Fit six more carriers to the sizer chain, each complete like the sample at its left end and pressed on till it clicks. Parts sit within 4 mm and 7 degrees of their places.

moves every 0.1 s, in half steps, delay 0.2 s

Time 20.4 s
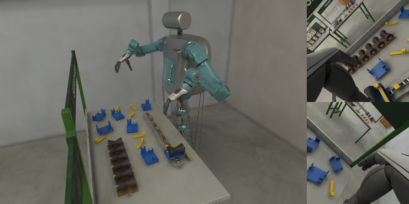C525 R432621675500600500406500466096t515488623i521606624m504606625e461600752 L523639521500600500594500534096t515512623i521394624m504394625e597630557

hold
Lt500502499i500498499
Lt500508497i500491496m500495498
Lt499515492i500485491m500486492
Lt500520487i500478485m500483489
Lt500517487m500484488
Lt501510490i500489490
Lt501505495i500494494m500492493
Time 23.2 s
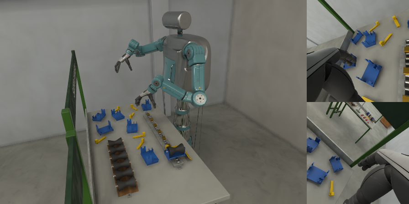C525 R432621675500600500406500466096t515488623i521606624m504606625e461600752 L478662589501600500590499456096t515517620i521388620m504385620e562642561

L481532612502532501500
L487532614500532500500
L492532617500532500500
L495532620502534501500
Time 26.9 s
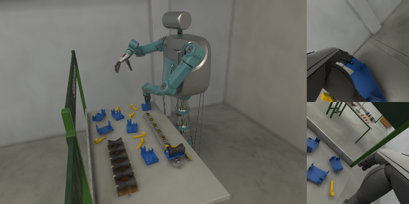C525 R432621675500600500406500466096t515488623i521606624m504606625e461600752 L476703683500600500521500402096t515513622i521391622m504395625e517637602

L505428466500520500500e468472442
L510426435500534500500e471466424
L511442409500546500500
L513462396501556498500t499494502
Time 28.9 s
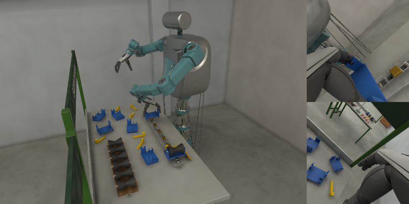C525 R432621675500600500406500466096t515488623i521606624m504606625e461600752 L487686606500600499406500467096t515515622i521390622m504396626e512616560

L500510500
L499520502502500501500
L499520502
L499516502
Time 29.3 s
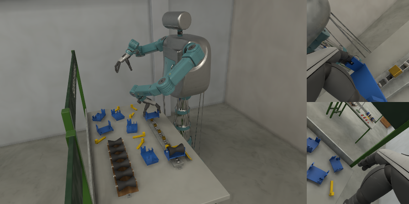C525 R432621675500600500406500466096t515488623i521606624m504606625e461600752 L486689607501600499406500466096t515515622i521390622m504396626e512617561

L500514500
L502514501
L500516500
L500518500
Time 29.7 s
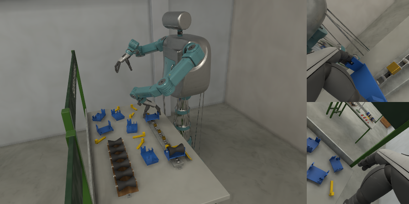C525 R432621675500600500406500466096t515488623i521606624m504606625e461600752 L486691607500600499406500467096t515515622i521390622m504396626e512618562

L500514500
hold
hold
L501506498
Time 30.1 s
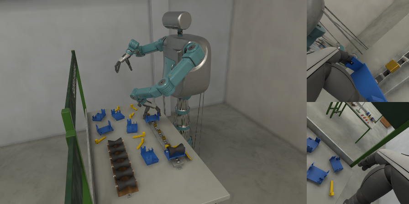C525 R433621675500600500406500466096t515488623i521606624m504606625e461600752 L486694607500600499406500467096t515515621i521390622m504396626e512619563

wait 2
L500516503t499486503i500513504m500507501
L499524504t499483503i500514504m500508501
L498528506t500480504i499513504m500507501
L500530507
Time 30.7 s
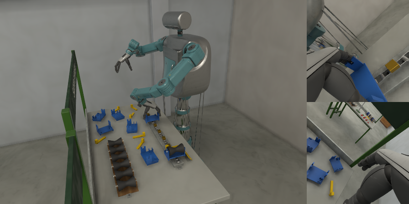C525 R433621675500600500406500466096t515488623i521606624m504606625e461600752 L486694607500600499406500466096t516514622i522390622m505396626e512619563

L501532508t499483503i499513504
L503530507
L505520504
L507510500
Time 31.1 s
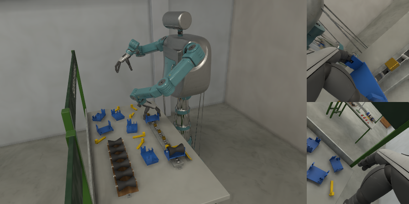C525 R433621675500600500406500466096t515488623i521606624m504606625e461600752 L485695607500600499406499467096t518511623i522388621m506394625e512620564

L507500497
L507492497501500498500
L507492497
hold
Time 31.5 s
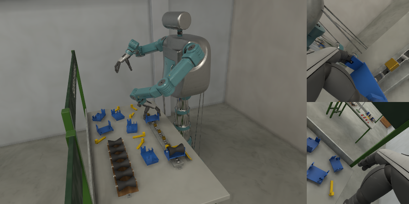C525 R432621675500600500406500466096t515488623i521606624m504606625e461600752 L486694607499600499406499467096t516510623i521388621m505393625e512620563

hold
Lt501492502i500507503m500505501
Lt501500500i500500501m501500500
Lt500501500i500499499m500499499
Lt500501500i500500499m500498499
Li500500499m500497499
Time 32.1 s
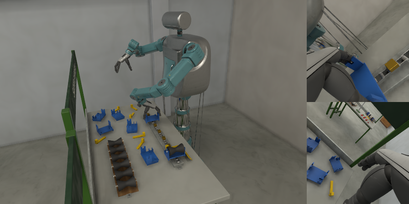C525 R432621675500600500406500466096t515488623i521606624m504606625e461600752 L486694607500600500406500467096t515513622i520386620m505393625e512620563

Lt501500500i500497498m500497498
Lt502505498i501492494m500492495
Lt502509494i501492494
Li501495497m500496497
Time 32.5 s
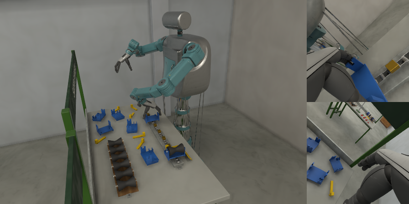C525 R432621675500600500406500466096t515488623i521606624m504606625e461600752 L486693607500600500406500467096t514516621i520385619m505390624e512619563

L500500500t500504496i500500501
Lt501499500i500503503
Lt500497502i500504503
Li500505503
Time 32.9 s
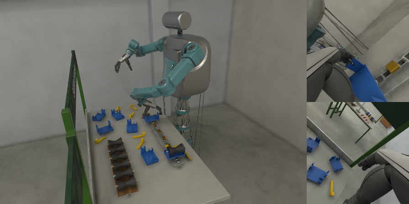C525 R432621675500600500406500466096t515488623i521606624m504606625e461600752 L486693607500600500406500467096t516524616i521380616m505385620e513619562

Lt501499501
hold
Lt501500500
Ri499500500m500493500
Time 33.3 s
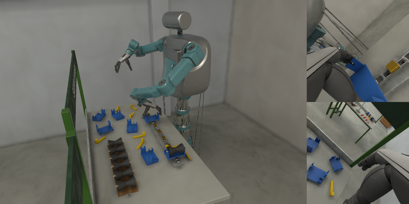C525 R432621675500600500406500466096t515488623i521606624m504606625e461600752 L486693607500600500406500467096t517522618i521385618m505385620e513619562

Ri497500500m500467494 Lt499500500
Ri495500500m501444473 Lt498500500
Ri495500500m502447456
Rm502469459
hold
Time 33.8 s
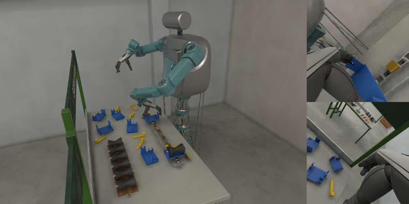C525 R432621675500600500406500466087t515488623i519605624m504574619e461600752 L486693607500600500406500467096t516522618i521385619m505385620e513619562

Rm500497491
Rm500500494
hold
hold
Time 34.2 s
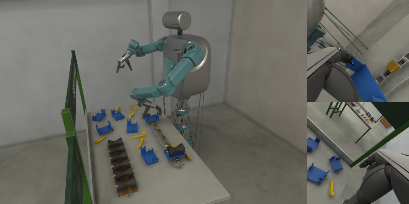C525 R432621675500600500406500466072t515488623i515605624m506543578e461600752 L486693607500600500406500467096t515522618i521385619m505385620e513619562

hold
hold
R494520501502496501500 L500466500
R488542503506490502500t500503501i500492502 L498434496500496500500
R482558504508486503500t500508502i500486502 L494428481500480500500e509466457
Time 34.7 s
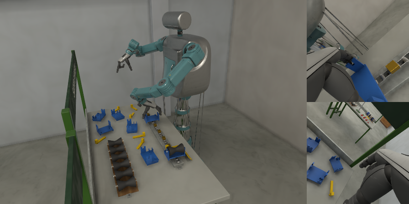C525 R432621675500600500406500466072t515488623i515605624m506544574e461600752 L486693607500600500406500467096t515522618i521385619m505385620e513619562

R479564505508486503500t500511501i500484501 L490444463500464500500e521470451
R478570504506484505500t500512501i500488500 L486464451501452498500e533478447
R476574505506482505500t500510500i500490500 L485478445501446498500
R476576505508482506500t500510500i500488500 L484484444500444500500
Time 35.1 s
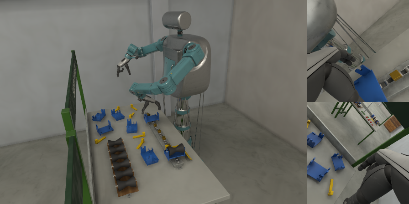C525 R429632676498600505409500458059t515495625i515592626m506544574e464603754 L485680603500600500411499455096t515522618i521385619m505385620e515614554

R475576507508484506500t500510500i500488500 L484484444500444500500
R476576505508484506500t500510500i500489500 L485486445500444500500
R476574505508482506500t500509500i500495500 L487486443500444500500
R476574505508482506500t500509500i500495500 L485486442500444500500
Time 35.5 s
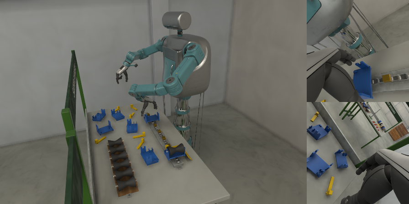C525 R424648678494599510415500447039t515507625i515578626m506544574e467607756 L482676591500600500435500424096t515522618i521385619m505385620e523611545

R476576505508482506500t500509500 L484484444500444500500
R479576505507482507500t500502499i500495499 L484484444500444500500e544480470
R478576506505484506500t501516496i502481495m500500498 L484484444500444500500
R478576506505484506500t500503500i500499500m500500501 L484484444500444500500
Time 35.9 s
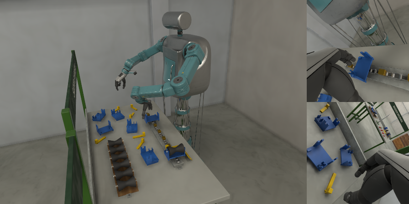C525 R419663679488598515423501436025t515518625i516572626m506544574e469611755 L479673580500600500471500404096t515522618i521385619m505385620e533609538

R476574505507482507500t501511498i501492498m500500499 L485486445500444500500
R478570506507484507500t499497501i498510502m500500501e499514484 L484486444499444502500
R479566505505484506500 L487486443499444502500
R482556504503486507500t499495501 L485484445500446500500
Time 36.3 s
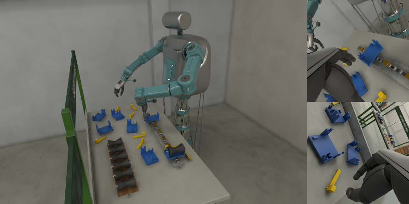C525 R414679680482597518431500427013t516526624i516564624m506544574e471616753 L475669568501600500512500401096t515522618i521385619m505385620e542605532

R488548503504490505500 L486484448500448500500
R492528504502494504500 L487486453500452500500
R494510501 L489490460499460502500
L495496476499478502500
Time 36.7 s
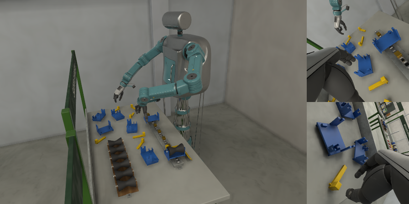C525 R410691681476595519439500421018t515524624i515570625m506544574e471619750 L472666557500600500549500413096t515522618i521385619m505385620e550601529

L499498492
L498500499500500500500
hold
hold
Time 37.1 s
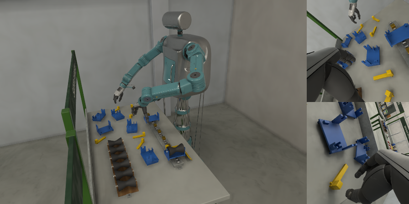C525 R409693681475595519440500420019t515523624i515570625m506544574e471619749 L471665551500600500564500424096t515522618i521385619m505385620e553600528

R500528500500498500500
R502556501t500503500i500498500
R502558501501498498500t500505500i500496500 L500500500
R501542498i500496500
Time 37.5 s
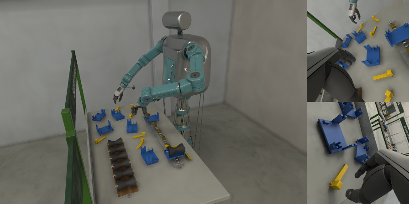C525 R409696681475595518440500420019t515523624i515570625m506544574e471622747 L471665551500600500564500423096t515522618i521385619m505385620e553600528

R500530500t500504500i500496500
R502526501t500503500i500496500
R500516500t500503500i500496500
Rt500503500i500495500
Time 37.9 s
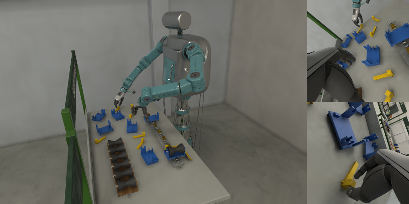C525 R409704681475595519441501419012t515528624i515567625m506544574e472624744 L471665551500600500564500423096t515522618i521385619m505385620e553600528

Rt500503500i500495500
Rt500503500i501495500
Rt500501499i500498499
Rt500506498i501494498m500500499
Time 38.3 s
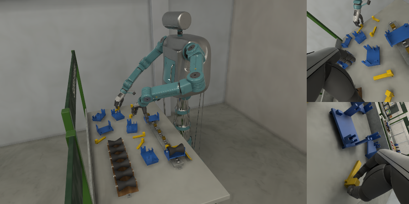C525 R409706681475595519441500419007t515531624i515562626m506544574e472625743 L471665551500600500564500423096t515522618i521385619m505385620e553600528

Rt501511497i502489496m500500497
Rt501512496i502489496
Ri502489496m500500497
R501482498500498500500t501512497m500500497
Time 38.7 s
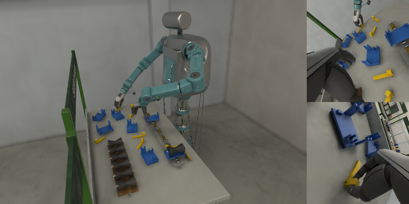C525 R409706681475595519441500419006t515532624i516560625m506544573e472625743 L471665551500600500564500423096t515522618i521385619m505385620e553600528

R504448498500496500500m500500497
R510420490498488499500m500500497
R520406480498478499500
R533420467498464496500m500500497
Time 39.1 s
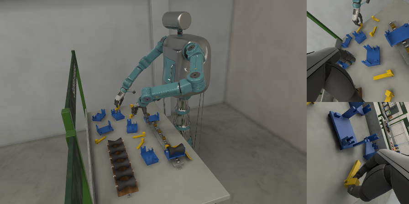C525 R410699681475595518443500418005t515532624i516560625m506544569e471621748 L471665551500600500564500423096t515522618i521385619m505385620e553600528

R544448456497452493500
R551474450497444493500
R552486449499442494500m500500497
R552488449499442494500
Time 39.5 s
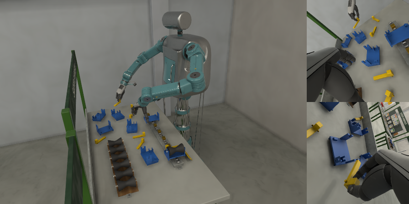C525 R416686675474596511463500407005t515532624i516560625m506544566e468613751 L471665551500600500564500423096t515522618i521385619m505385620e553600528

R552488446500442493500
R552488446500442493500
R552488446500442493500
R553488447500442493500e477498454
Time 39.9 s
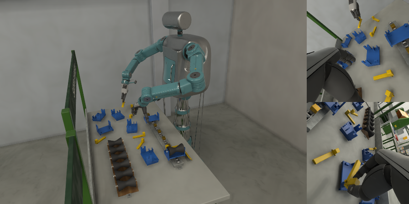C525 R427683664475597500503501400005t515532624i516560625m506544563e462608748 L471665551500600500564500423096t515522618i521385619m505385620e553600528

R553488447502442494500
R552488446504442495500
R552488446504442495500
R552488446505442494500
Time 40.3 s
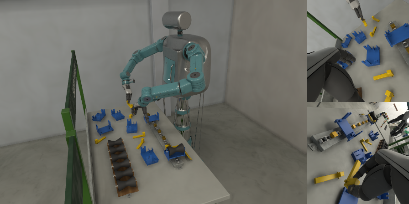C525 R438681652481598492544501410005t515532624i516560625m506544563e457608738 L471665551500600500564500423096t515522618i521385619m505385620e553600528

R552488446505442494500
R550488445505442496500
R550490445504442498500e491496407
R552492446506442499500
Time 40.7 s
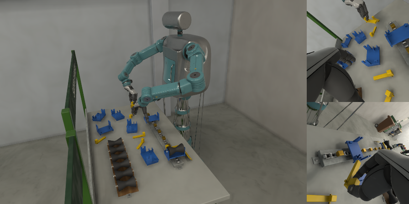C525 R450678639491599488580500440005t515532624i516560625m506544563e454610719 L471665551500600500564500423096t515522618i521385619m505385620e553600528

R552494446507442497500
R553496444507444497500t502512496m500501499
R553498444506444499500
R552500446506442502500
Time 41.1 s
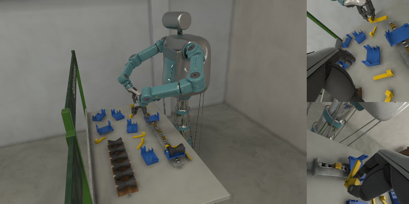C525 R461677628497599489598500478005t515533624i516560625m506544563e455609697 L471665551500600500564500423096t515522618i521385619m505385620e553600528

R552502446506444502500
R544514453506452502500
R531538468504466501500
R517544483502482501500
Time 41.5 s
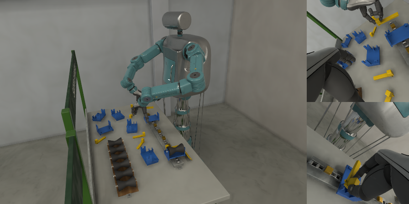C525 R472677617501600493598501518005t516533624i516561625m506545562e464608674 L471665551500600500564500423096t515522618i521385619m505385620e553600528

hold
R500506500
hold
hold
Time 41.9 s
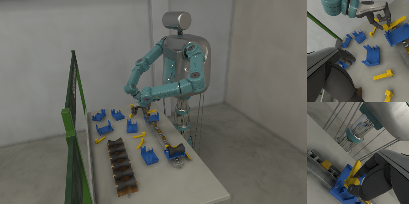C525 R475683613501600495595501530005t516533624i516561625m506545562e471610667 L471665551500600500564500423096t515522618i521385619m505385620e553600528

R497508500
R496516502500502497500
R497516500
R498510499
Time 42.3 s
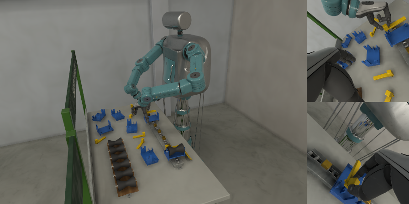C525 R475684614501600494595501530005t516533624i516561625m506545562e472611667 L471665551500600500564500423096t515522618i521385619m505385620e553600528

R500508500
R500508500
R502504497
R502504494497500500500
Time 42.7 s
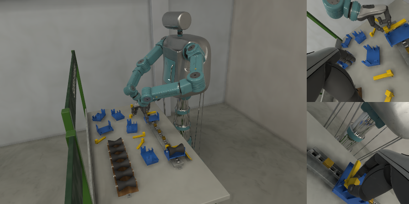C525 R475686614502600494596500529005t516533624i516561625m506545562e473611666 L471665551500600500564500423096t515522618i521385619m505385620e553600528

R500504500488500496500
R497506508479500492500e464510550
R495510514473500490500e459514564
R495512514470500491500e467518563
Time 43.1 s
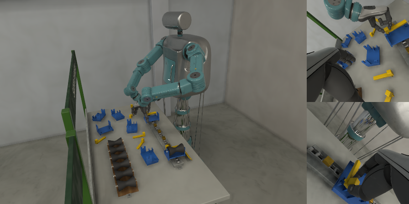C525 R475687613503600491596500529005t516533624i516561625m506545562e473612667 L471665551500600500564500423096t515522618i521385619m505385620e553600528

R497512510476500492500
R498510506486500495500
R499508502494500498500
hold
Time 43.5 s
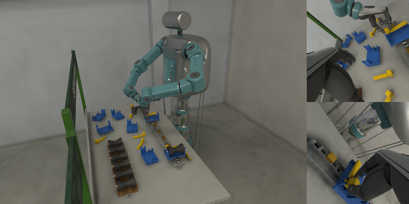C525 R474689615509596472596500529005t516533624i516561625m506545562e466615679 L471665551500600500564500423096t515522618i521385619m505385620e553600528

R500500500
hold
hold
Rt501506499i500494499
Rt501500500i500499500
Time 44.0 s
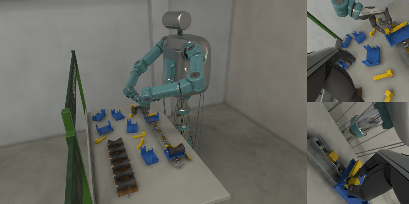C525 R474690615509595470596500529005t516533624i516561625m506545562e466616680 L471665551500600500564500423096t515522618i521385619m505385620e553600528

Rt500499500i500501500
Rt500498500i500501500
Rt500498500i500502500
Rt500497500i500503500
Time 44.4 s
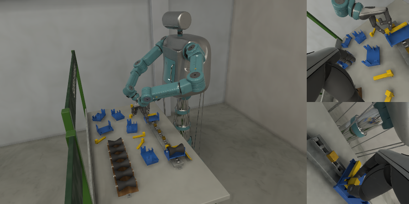C525 R474690615509595470596500529007t516532624i516562626m506545562e466616680 L471665551500600500564500423096t515522618i521385619m505385620e553600528

Ri500503500
Rt500497500m500500502
Ri500502500m500499506
Rt499498500m500500507
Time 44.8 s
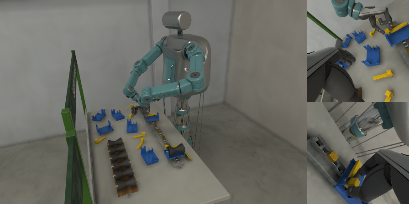C525 R474690615509595470596500529011t516529624i516565625m506545562e466616680 L471665551500600500564500423096t515522618i521385619m505385620e553600528

Ri499501500m500499505
Ri499501500m500500502
Rm500500502
Rm500500502
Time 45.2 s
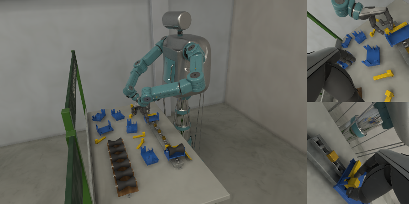C525 R474690615509595470596500529014t515527624i515567626m506544569e466616680 L471665551500600500564500423096t515522618i521385619m505385620e553600528

Rm500500502
Rm500500502
Rm500500502
R500494500m500500502 L500494500
R500468500m500500502 L500468500
R500434500m500500502 L500436500
R499406502 L500410500e507458487
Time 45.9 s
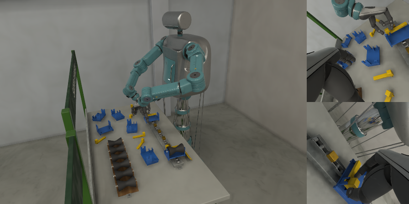C525 R474690615509595470596500529014t515526624i515568626m506544572e466616680 L471665551500600500564500423096t515522618i521385619m505385620e553600528

R499392502 L499400502e505458489
R500386500 L500406500
R501382498500500497500e469444515 L500422500
R500384500e472442512 L500454500
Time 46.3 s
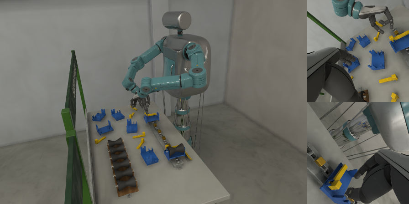C525 R474669615509595470596500529014t515526624i515568626m507544574e457607687 L471645551500600500564500423096t515522618i521385619m505385620e555591526

R500388500
R500402500
R500420500 L500500500
R500454500
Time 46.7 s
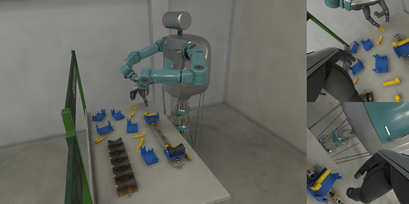C525 R474648615510595469596500529014t515526624i515568626m507544574e453598688 L471637551500600500564500423096t515522618i521385619m505385620e555590526

R500484500 L500500500
hold
hold
hold
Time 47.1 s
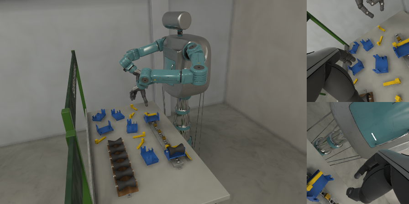C525 R474637615510595469596499529014t515526624i515568626m507544574e452593689 L471637551500600500564500423096t515522618i521385619m505385620e555590526

B500500501
B498501507
B496504519
B493507532
B490509545
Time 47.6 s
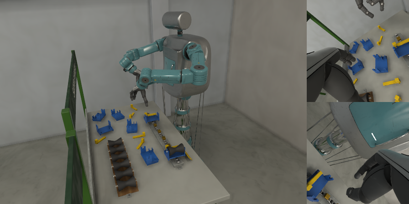C525 R475637615510595469595499530014t515526624i515568626m507544574e452593688 L472637551500600500565500424096t515522618i521385619m505385620e556590526

B487511556
B485513564
B484513570
B483514573
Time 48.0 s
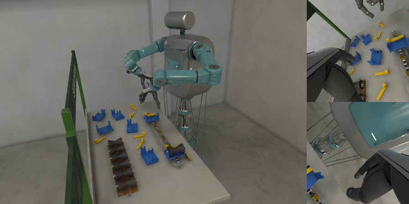C525 R486637603514595471591499542014t515526624i515568626m507544574e454593673 L492637539500600500574500433096t515522618i521385619m505385620e578590526

B483514574
B483514572
B484513568
B486512561
